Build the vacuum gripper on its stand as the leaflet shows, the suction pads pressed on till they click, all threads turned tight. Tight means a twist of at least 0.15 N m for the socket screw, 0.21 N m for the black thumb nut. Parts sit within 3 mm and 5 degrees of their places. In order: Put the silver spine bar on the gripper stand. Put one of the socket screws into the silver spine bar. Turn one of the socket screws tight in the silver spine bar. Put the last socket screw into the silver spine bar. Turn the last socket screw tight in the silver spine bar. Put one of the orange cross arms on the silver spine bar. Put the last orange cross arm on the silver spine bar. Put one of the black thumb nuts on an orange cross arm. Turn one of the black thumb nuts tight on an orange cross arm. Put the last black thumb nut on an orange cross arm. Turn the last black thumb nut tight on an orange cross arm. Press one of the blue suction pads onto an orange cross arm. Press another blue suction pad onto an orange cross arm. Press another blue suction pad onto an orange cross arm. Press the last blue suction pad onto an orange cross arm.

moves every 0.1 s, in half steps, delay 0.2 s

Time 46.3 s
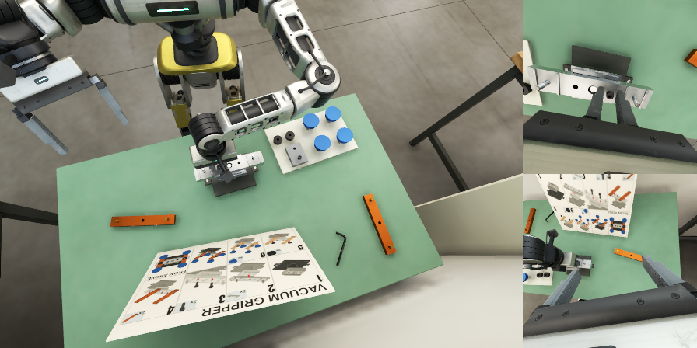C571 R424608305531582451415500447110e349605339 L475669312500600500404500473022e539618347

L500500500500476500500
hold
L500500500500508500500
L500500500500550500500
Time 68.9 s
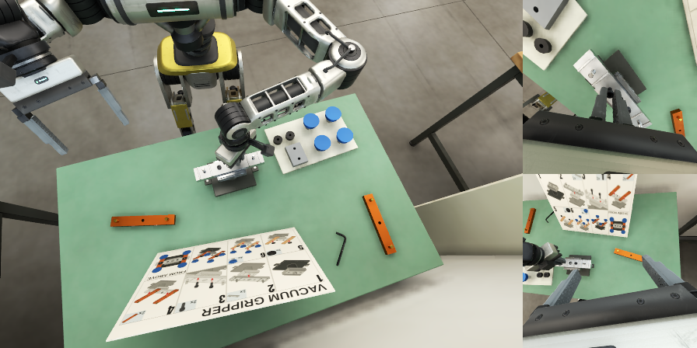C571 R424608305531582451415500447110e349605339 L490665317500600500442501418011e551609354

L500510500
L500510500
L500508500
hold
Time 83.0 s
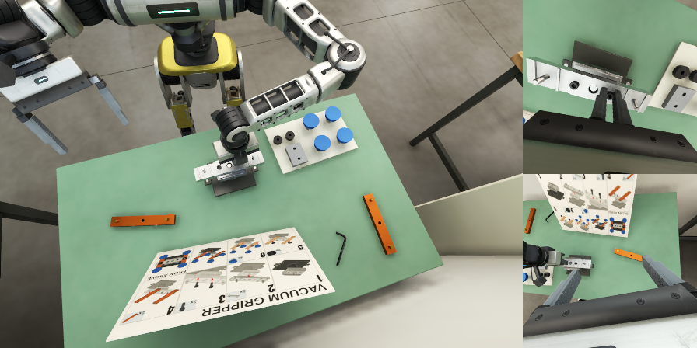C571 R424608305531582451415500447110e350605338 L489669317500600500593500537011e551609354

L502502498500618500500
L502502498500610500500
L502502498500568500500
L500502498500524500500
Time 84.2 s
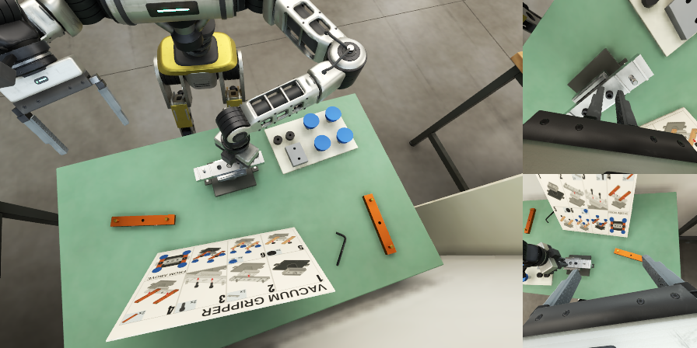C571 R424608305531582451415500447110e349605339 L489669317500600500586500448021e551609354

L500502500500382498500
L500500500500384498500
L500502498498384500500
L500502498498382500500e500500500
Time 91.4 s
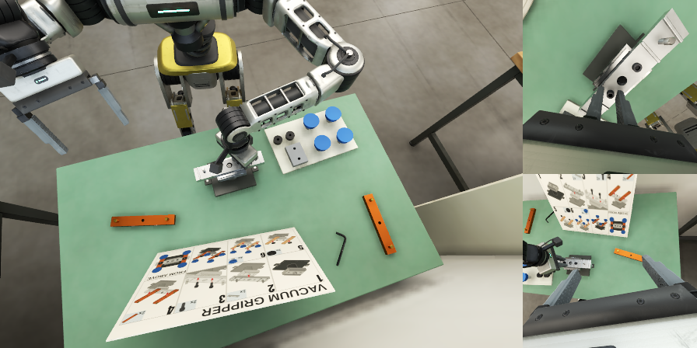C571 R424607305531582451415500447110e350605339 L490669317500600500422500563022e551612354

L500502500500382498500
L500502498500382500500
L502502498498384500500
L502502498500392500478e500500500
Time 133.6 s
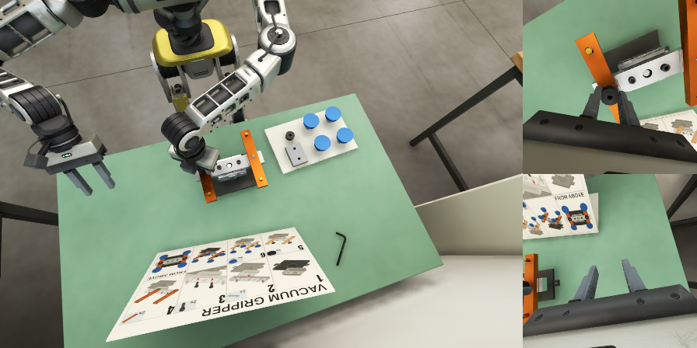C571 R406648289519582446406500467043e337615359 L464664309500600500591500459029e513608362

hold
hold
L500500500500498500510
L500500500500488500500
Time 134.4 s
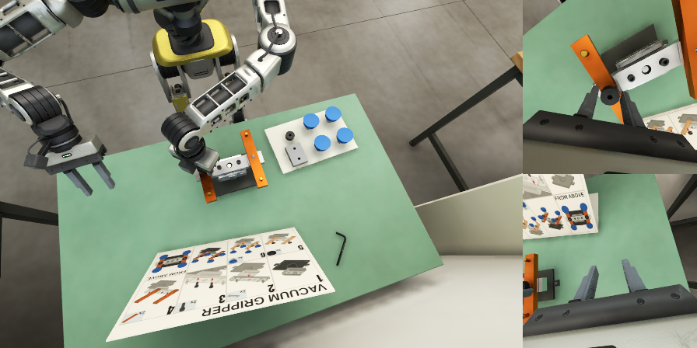C571 R406648289519582446406500467043e337615359 L464664309500600500594500466039e513608362

L500500500500384500500e502510502
L500500500500384500500
L500500500500384500500
L500500500500384500500
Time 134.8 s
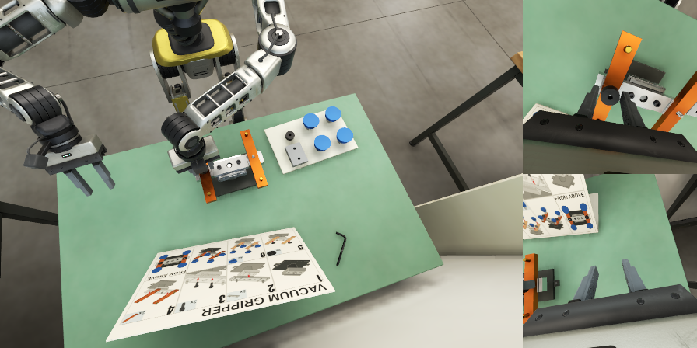C571 R406648289519582446406500467043e337615359 L464664309500600500587500550039e513609362

L500500500500386500500
L500500500500386500500
L500500500500384500500
L500500500500384500500
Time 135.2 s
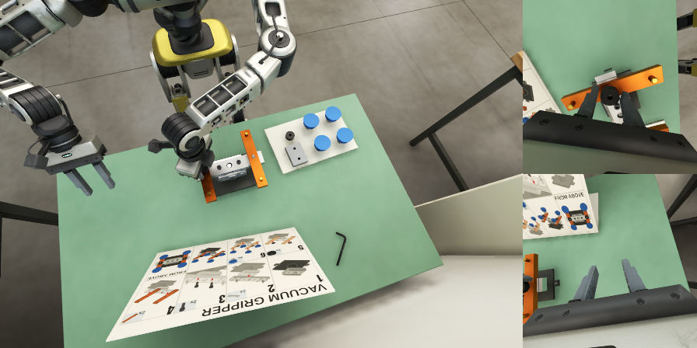C571 R406648289519582446406500467043e337615359 L464664309500600500517500599039e513610362

L500500500500384500500
L500500500500384500500
L500500500500384500500
L500500500500384500500
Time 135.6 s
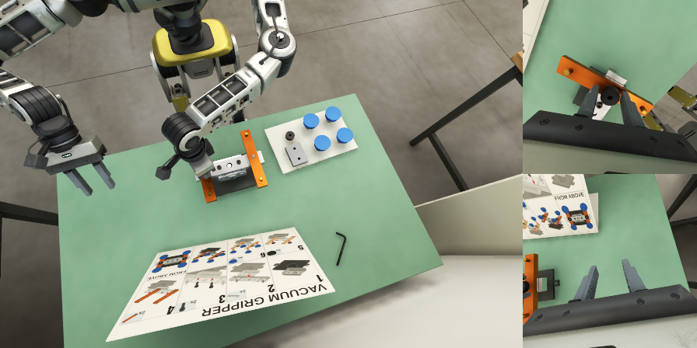C571 R406648289519582446406500467043e337615359 L464664309500600500444500583039e513611363

L500500502502384500500
L500500502502384500500
L500500500500384498500
L500500498500384498500
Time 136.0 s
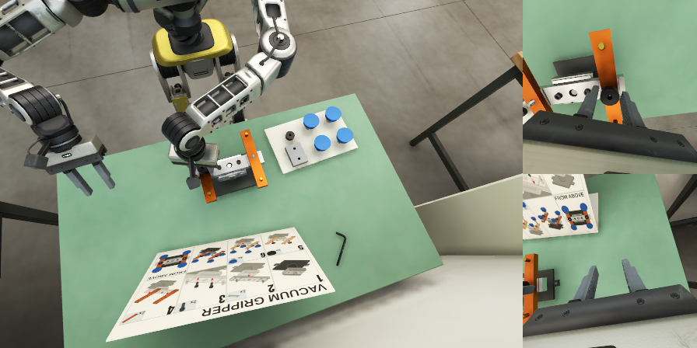C571 R406648289519582446406500467043e337615359 L464664309500600500400500509039e513611363

L500500500500384500500
L500500500500392500461e498512500
L500500500500434500500
L498500500500478500500
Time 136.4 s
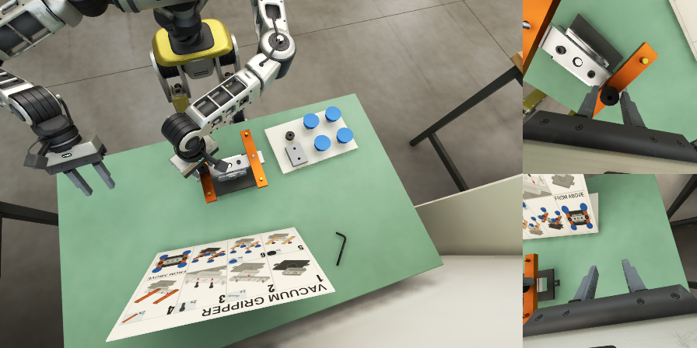C571 R406648289519582446406500467043e337615359 L464664309500600500438500421039e513612363

hold
L498500500500508500500
L498500500500550500500
L498500500500594500500
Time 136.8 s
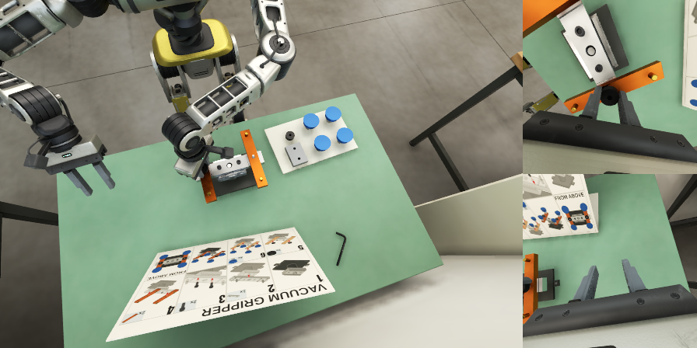C571 R406648289519582446406500467043e337615359 L464664309500600500464500407029e513613363

L500500500500612500500
L500500500500616500500
L500500500500616500500
L500500500500616500500
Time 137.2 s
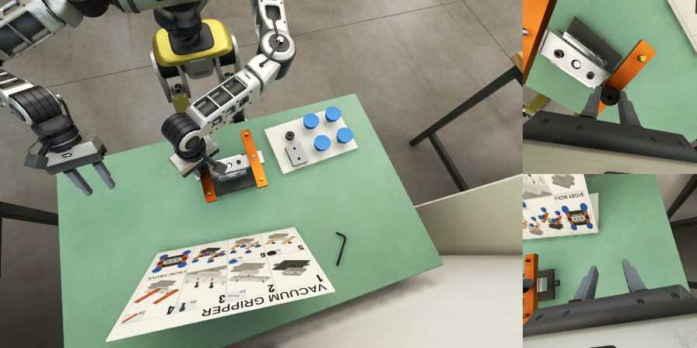C571 R406648289519582446406500467043e337615359 L464664309500600500419500442029e512612363

L500500500500616500500
L500500500500616500500
L500500500500616502500
L500500500500616502500
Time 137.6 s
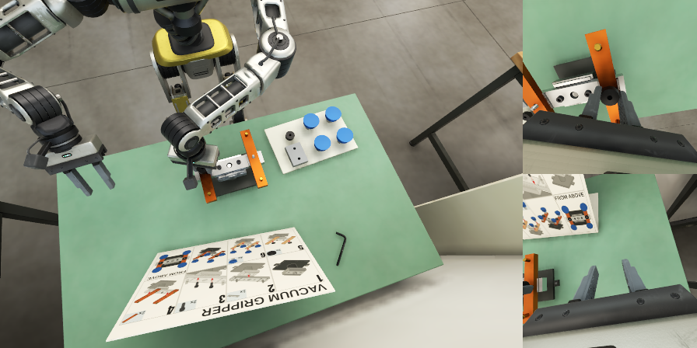C571 R406648289519582446406500467043e337615359 L464664309500600500403500526029e512611362

L500500500500616500500
L500500500500616500500
L500500500500616500500
L500500500500618500500
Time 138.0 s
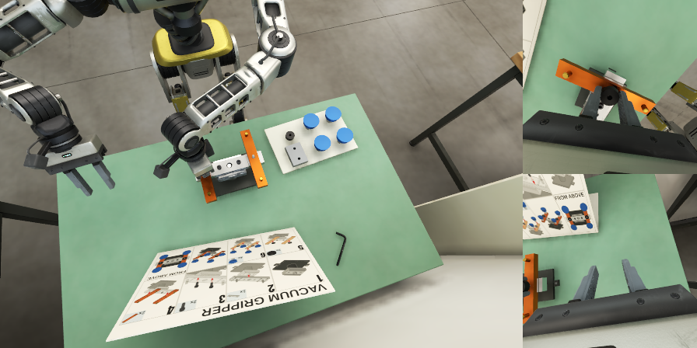C571 R406648289519582446406500467043e337615359 L464664309500600500459500591029e513610362

L500500500502618500500
L500500500502616500500
L500500500500616500500
L500500500500616500500
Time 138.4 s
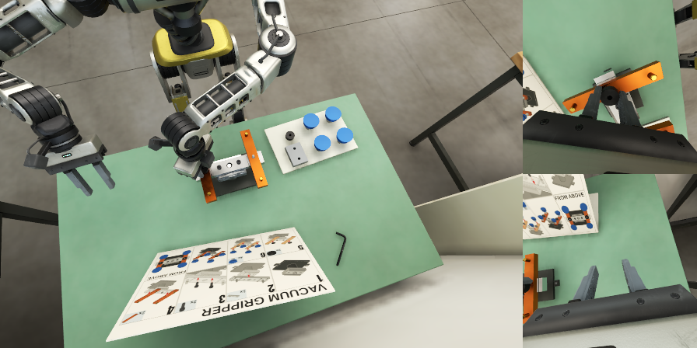C571 R406648289519582446406500467043e337615359 L464664309500600500545500589029e513609362

L500500500500616500500
L500500498500616500500
L500500498500616500500
L500500498500608500500
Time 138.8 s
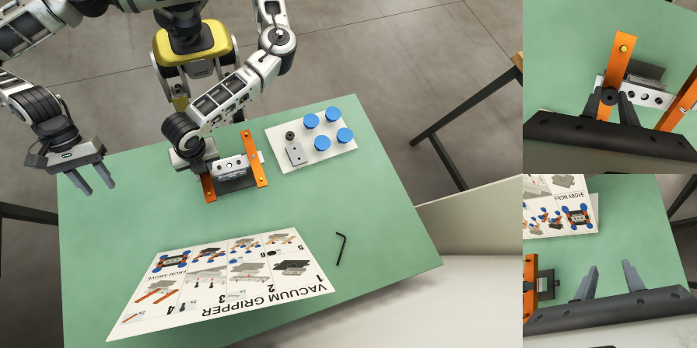C571 R406648289519582446406500467043e337615359 L464664309500600500598500522029e513609362

L500500498500568500500
L500500498500524500500
hold
hold
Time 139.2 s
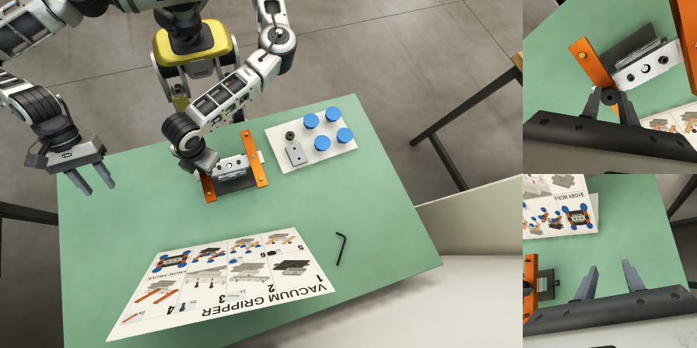C571 R406648289519582446406500467043e337615359 L464664309500600500588500452029e513608362

L498500500500498500510
L498500500500488500500
L500500500500448500500
L502500500500406500500
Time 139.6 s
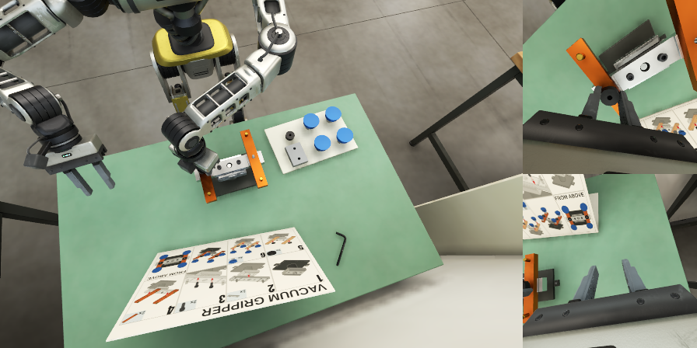C571 R406648289519582446406500467043e337615359 L464664309500600500587500450030e513608362

L500500500500388500500
L500500500500384500500e496510498
L500500500500384500500
L500502500500384500500
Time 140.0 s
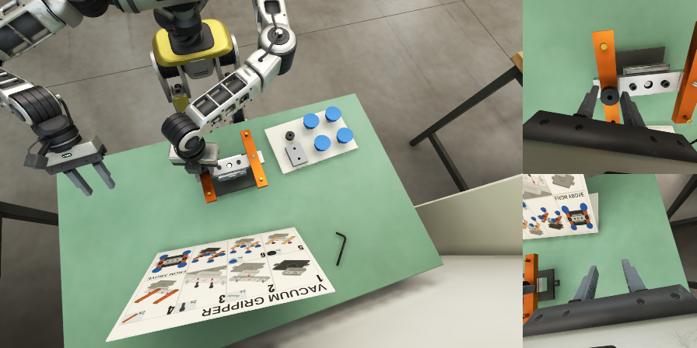C571 R406648289519582446406500467043e337615359 L464664309500600500600500497039e513608362

L500500500500384500500
L500500500500384500500
L500500500500384500500
L500500500500384500500
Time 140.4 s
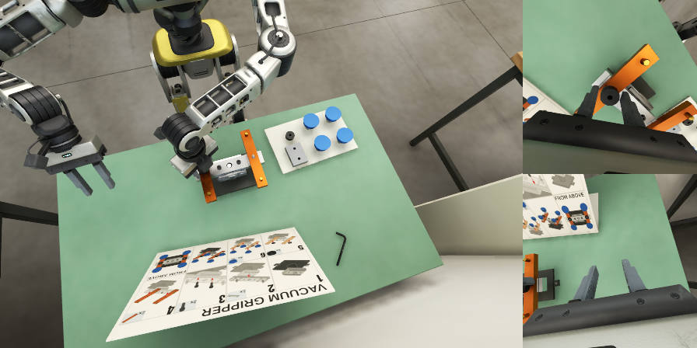C571 R406648289519582446406500467043e337615359 L464664309500600500557500582039e513610362

L500500500500384500500
L500500500500384500500
L500500500500384498500
L500500500500384498500
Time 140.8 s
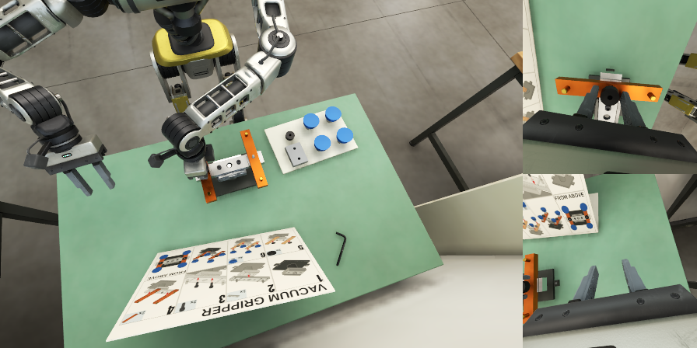C571 R406648289519582446406500467043e337615359 L464664309500600500473500596039e513610362

L500500500500384500500
L500500500500384500500
L500500500500384500500
L500500500500386500500
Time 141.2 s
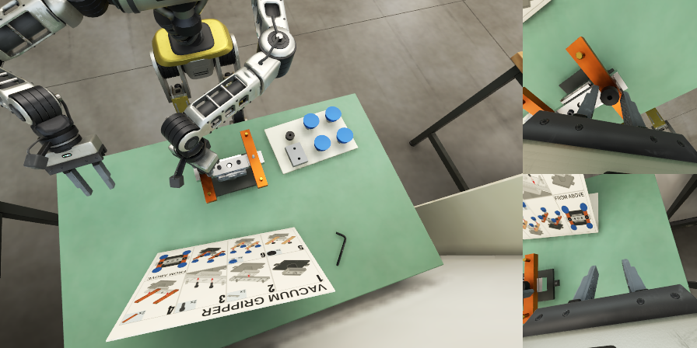C571 R406648289519582446406500467043e337615359 L464664309500600500409500540039e513611362

L500500500500386500500
L500500500500384498500e498510502
L500500500500384498500
L500500500500392500460
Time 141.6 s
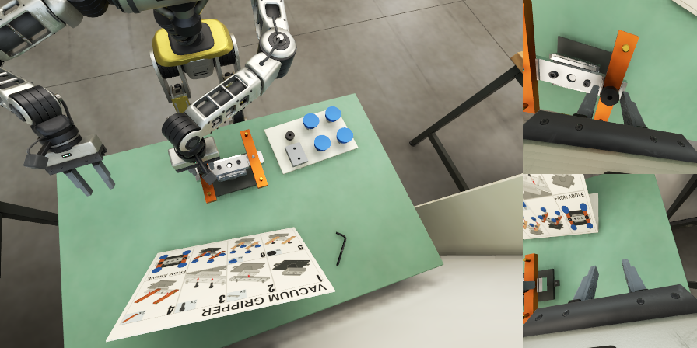C571 R406648289519582446406500467043e337615359 L464664309500600500410500456039e513611363

L500500500500432500500
L500502500500476500500
hold
L500502500500508500500
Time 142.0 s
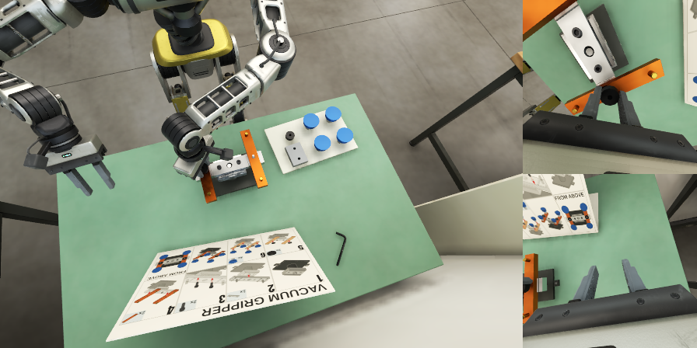C571 R406648289519582446406500467043e337616359 L464664309500600500463500407029e512613363

L500502500500550500500
L500502500500594500500
L500502500500612500500
L500502500500616500500
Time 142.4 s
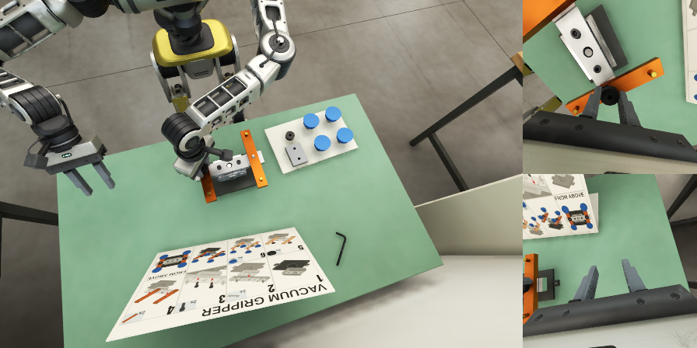C571 R406648289519582446406500467043e337616359 L464664309500600500458500409029e513613363

L500502500500618500500
L500502500500616500500
L500502500500616502500
L500502500500616502500
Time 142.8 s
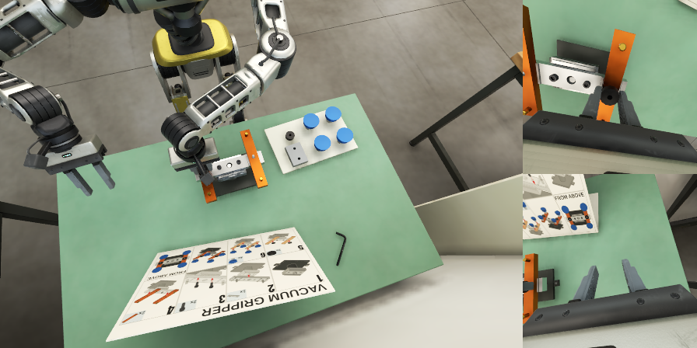C571 R406648289519582446406500467043e337616359 L464664309500600500402500483029e513611362

L500502500500616500500
L500502500500616500500
L500502500500616500500
L500502500500616500500
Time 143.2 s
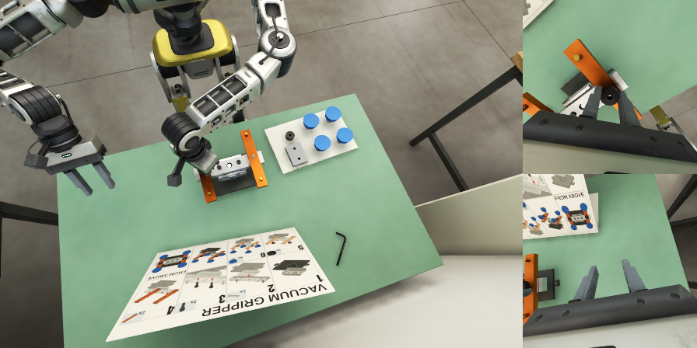C571 R406648289519582446406500467043e337616359 L464664309500600500424500565029e513610362

L500502500502618500500
L500502500502618500500
L500502500500616500500
L500502500500616500500
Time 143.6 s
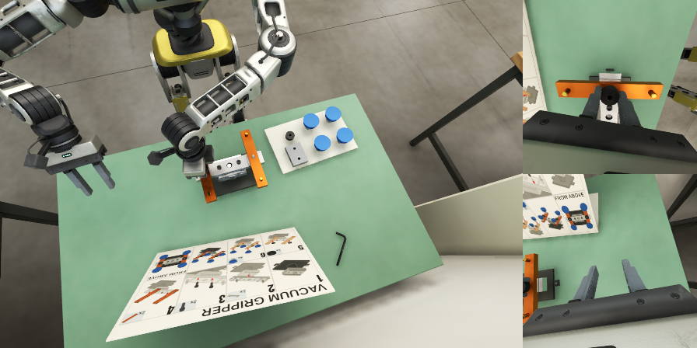C571 R406648289519582446406500467043e337616359 L464664309500600500502500600029e513610362

L500502500502616500500
L500502500502616500500
L500502500500616500500
L500502500500616500500
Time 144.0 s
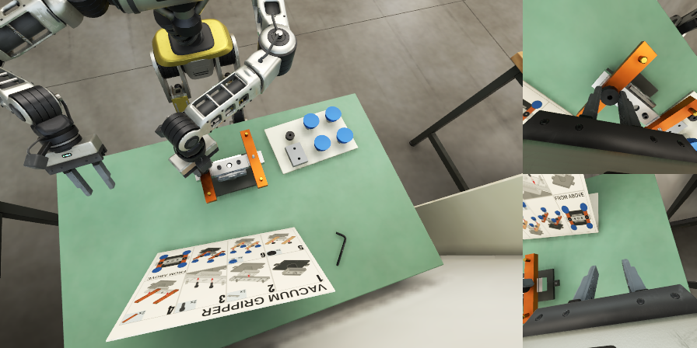C571 R406648289519582446406500467043e337616359 L464664309500600500579500562029e513609362

L500502500502616500500
L500502500500608500500
L500502500500568500500
L500502500500524500500
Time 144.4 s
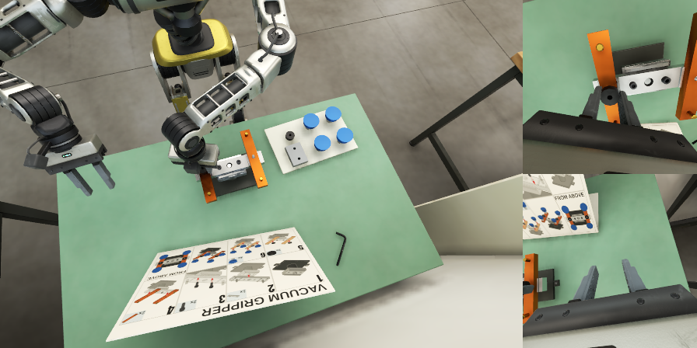C571 R406648289519582446406500467043e337616359 L464664309500600500598500479029e513608362

hold
hold
L500500500500498500510
L500500500500488500500
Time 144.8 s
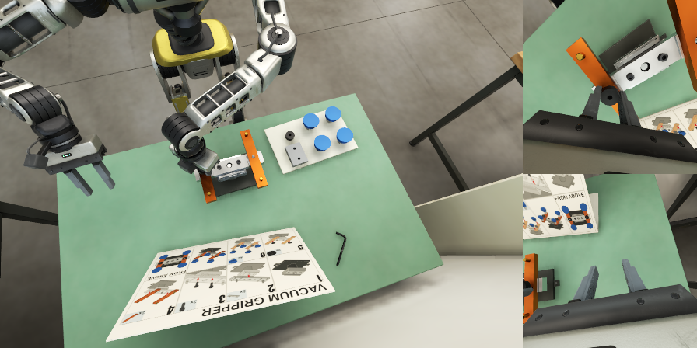C571 R406648289519582446406500467043e337616359 L464664309500600500587500450029e513608362

L500500500500448500500
L500500500500406500500
L500500498500388500500
L500500498500384500500e498508500
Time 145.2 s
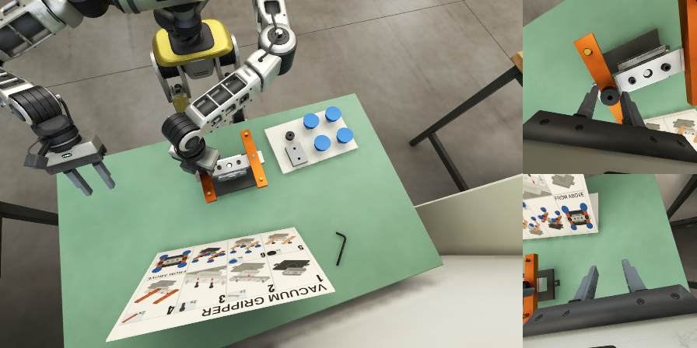C571 R406648289519582446406500467043e337616359 L464665309500600500597500475039e513608362

L500500500500384500500
L500500502500384500500
L500500500500384500500
L500500500500384500500
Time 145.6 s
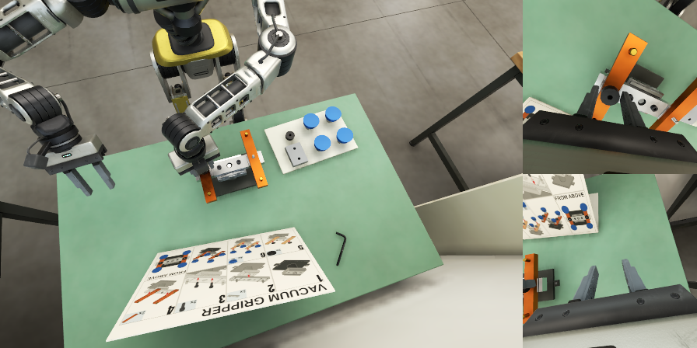C571 R406648289519582446406500467043e337615359 L464665309500600500581500559039e513610362

L500500500500384500500
L500500500500384500500
L500500500500384500500
L500500500500384500500
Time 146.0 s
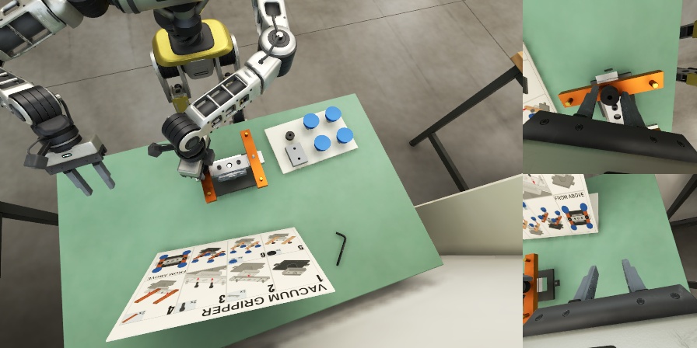C571 R406648289519582446406500467043e337615359 L464664309500600500506500600039e513610362

L500500500500384500500
L500500500500384500500
L500500500500384500500e498512500
L500500500500384498500
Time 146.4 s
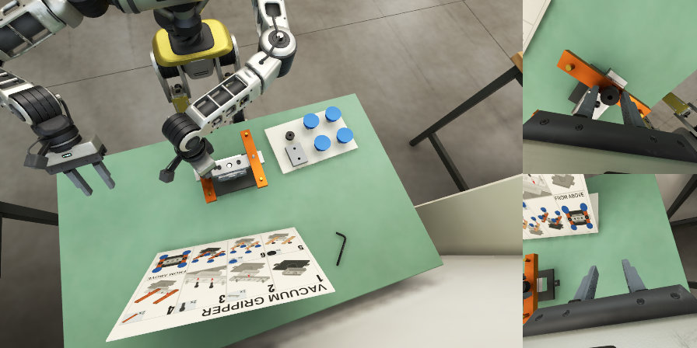C571 R406648289519582446406500467043e337615359 L464664309500600500427500568039e513610362

L500502500500386498500
L498500500500386500500
L500500500500384500500
L500500500500384500500
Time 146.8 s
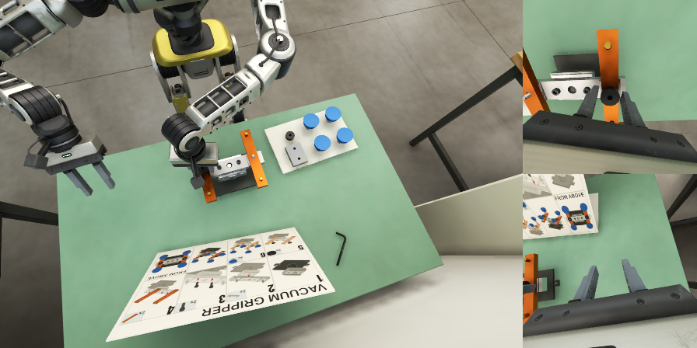C571 R406648289519582446406500467043e337615359 L464665309500600500401500487039e513612363

L500500500500384500500
L500500500500392500461
L500500500500432500500
hold
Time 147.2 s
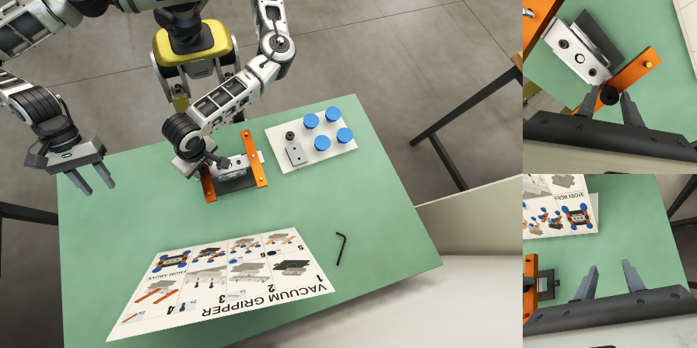C571 R406648289519582446406500467043e337615359 L464664309500600500447500415039e513613363

hold
L500500500500508500500
L500500500500550500500
L500500500500594500500
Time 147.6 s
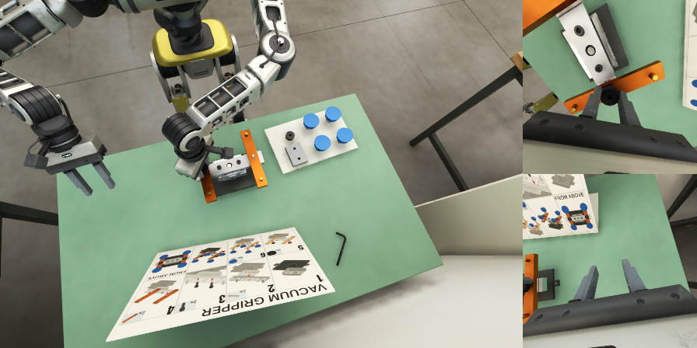C571 R406648289519582446406500467043e337615359 L464665309500600500464500407030e513613363

L500500500500612500500
L500500500500616500500
L500500500500616500500
L500500500500616500500
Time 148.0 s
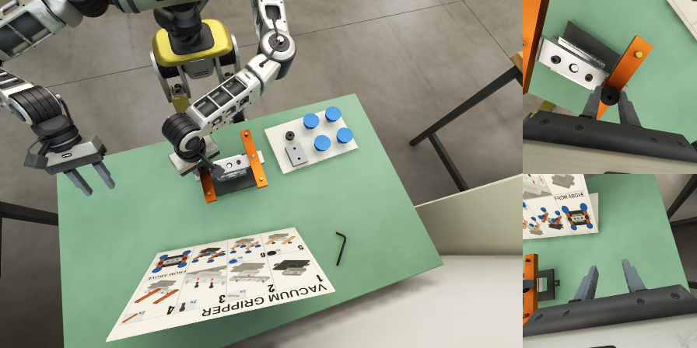C571 R406648289519582446406500467043e337615359 L464665309500600500413500451030e513612363

L500500500500616500500
L500500500500616500500
L500500500500616500500
L500500500500616500500
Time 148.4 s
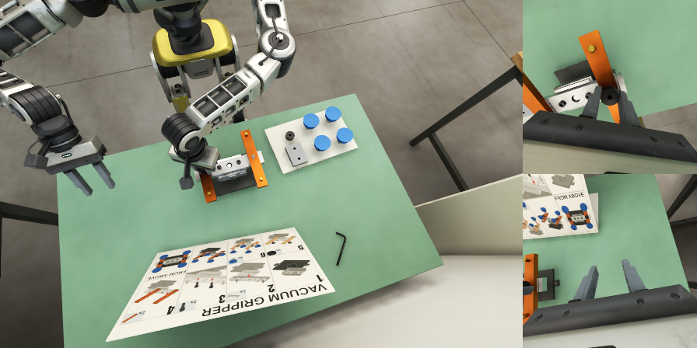C571 R406648289519582446406500467043e337615359 L464665309500600500407500536030e513611362

L500500500500616500500
L500500500500618500500
L500500500500618500500
L500500500502616500500
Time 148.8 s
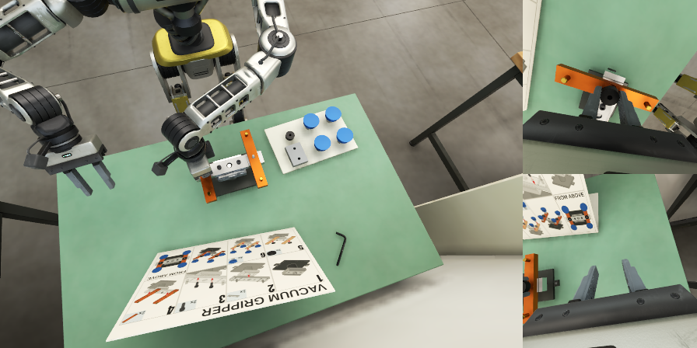C571 R406648289519582446406500467043e337615359 L464665309500600500469500595030e513610362

L500500500502616500500
L500500500502616500500
L500500500502616500500
L500500500502616500500
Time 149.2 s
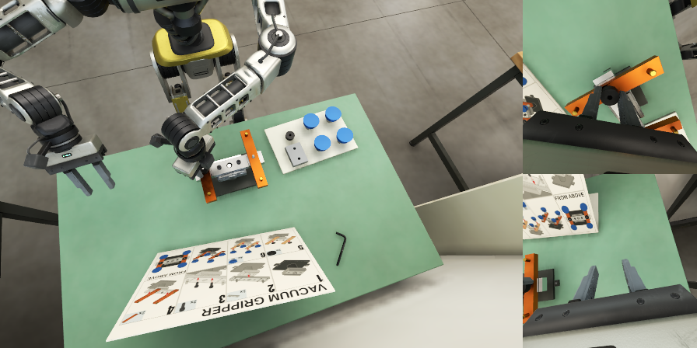C571 R406648289519582446406500467043e337615359 L464665309500600500545500589030e513609362

L500500500502616500500
L500500500500616500500
L500500500500616500500
L500500500500608500500
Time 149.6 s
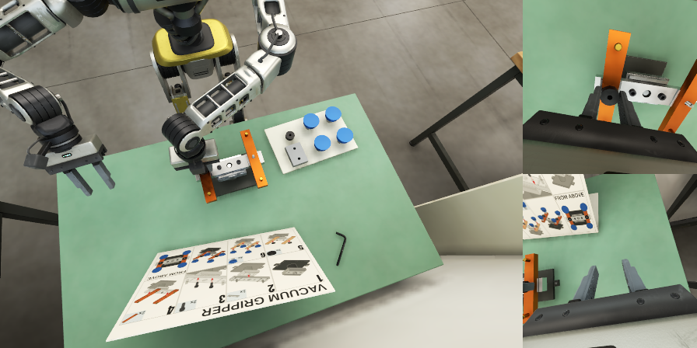C571 R406648289519582446406500467043e337615359 L464665309500600500599500511030e513609362

L500500500500568500500
L500500500500524500500
hold
hold
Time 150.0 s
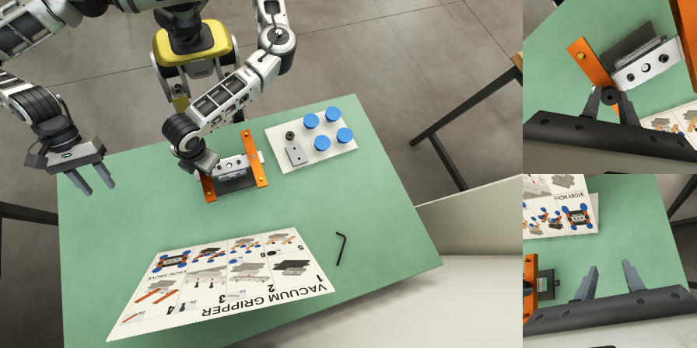C571 R406648289519582446406500467043e337615359 L464665309500600500587500451030e513608362

L500500500500498500510
L500500500500488500509
L500500500500448500500
L500500500500408500500
L500500500500388500500
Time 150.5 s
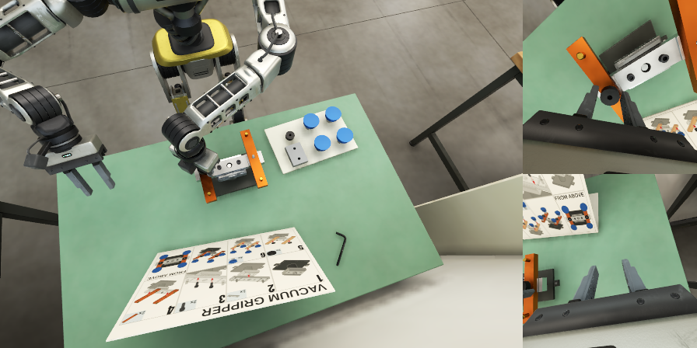C571 R406648289519582446406500467043e337615359 L464665309500600500589500454039e513608362

L500500500500384500500e500508500
L500500500500384500500
L500500500500384500500
L500500500500384500500
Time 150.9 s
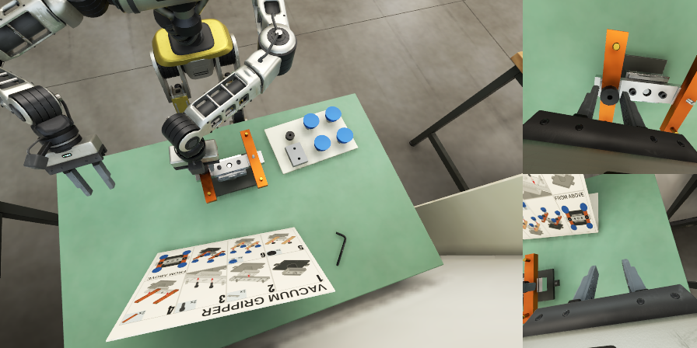C571 R406648289519582446406500467043e337616359 L464665309500600500596500530039e513609362

L500502500500384500500
L500502500500384500500
L500500500500384500500
L500500500500384500500
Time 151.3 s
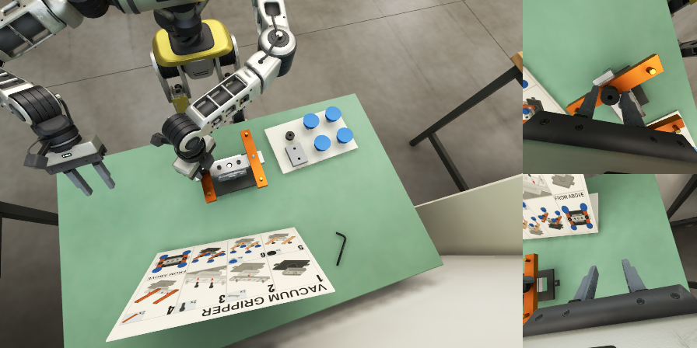C571 R406648289519582446406500467043e337616359 L464665309500600500538500593039e513610362

L500500500500384500500
L500500500500386500500
L500500500500386500500e498512500
L500500500500384500500
